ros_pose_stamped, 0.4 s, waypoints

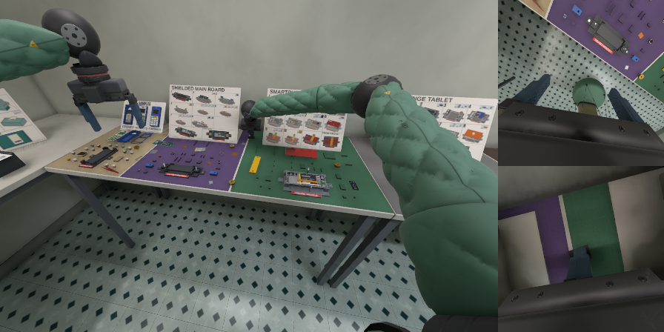R 1034 -189 16, 41 -15 -90, -33 -94 0, 0. L 669 286 278, 0 0 -100, 0 -100 0, 110. Base. Camera 148 -13 487, 78 -14 -62, -17 -98 0
right_pose: {position: {x: 1.0337, y: -0.1887, z: 0.0161}, orientation: {x: 0.961, y: -0.161, z: 0.222, w: 0.039}}
right_gripper: {position: 0.0000}
left_pose: {position: {x: 0.6691, y: 0.2856, z: 0.2784}, orientation: {x: -1.000, y: 0.000, z: 0.001, w: 0.000}}
left_gripper: {position: 0.1100}
base: {forward: 0.0000, left: 0.0000, turn_left: 0.000}

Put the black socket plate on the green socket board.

right_pose: {position: {x: 1.0022, y: -0.1800, z: 0.0137}, orientation: {x: 0.962, y: -0.161, z: 0.218, w: 0.039}}
right_gripper: {position: 0.0004}
left_pose: {position: {x: 0.6695, y: 0.2855, z: 0.2782}, orientation: {x: -1.000, y: 0.000, z: 0.001, w: 0.000}}
